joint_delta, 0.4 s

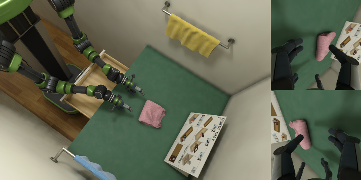R joints -24 14 89 146 29 34, 703 -3 879, 61 9 -79, -78 -11 -62, 68, tips 0 -43 146, 12 42 147, -12 42 147. L joints -13 9 94 135 28 45, 708 145 887, 67 7 -74, 73 10 68, 70, tips 0 45 145, 12 -43 147, -12 -42 147. Torso joints 588. Base. Camera 831 -288 2170, -11 32 -94, 84 54 9

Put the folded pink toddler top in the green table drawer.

R504538442482483520501t500500500i500500500m500500500 L489522480532546462501t500501500m500499500
